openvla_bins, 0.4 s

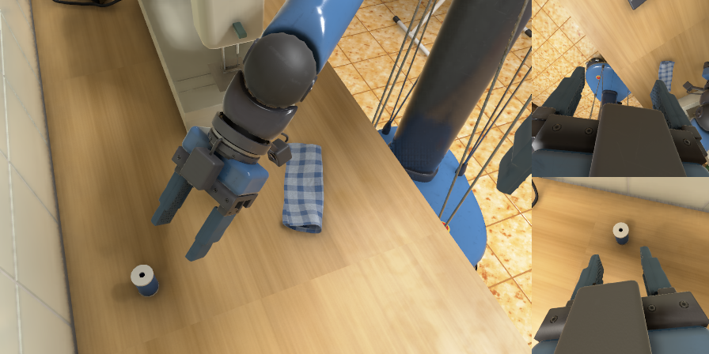R -102 66 508, -52 80 30, -72 -60 35, 54. L 216 12 275, -3 57 82, -92 -34 21, 94. Camera 535, 3 -57 -82

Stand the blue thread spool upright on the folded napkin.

113 141 123 112 130 144 146 128 128 128 128 128 128 255
